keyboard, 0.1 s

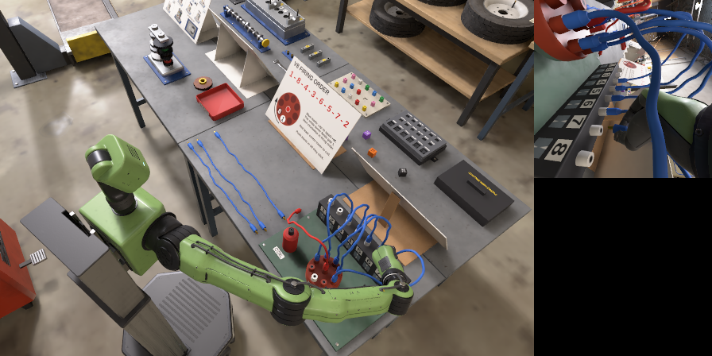R 391 1117 498, 58 69 42, -49 -12 86, 2, tips 17 36 123, 16 60 125, 7 45 63, -10 43 56. Base. Camera 2113, 0 81 58, 100 0 0

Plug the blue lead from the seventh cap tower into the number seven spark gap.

> x2
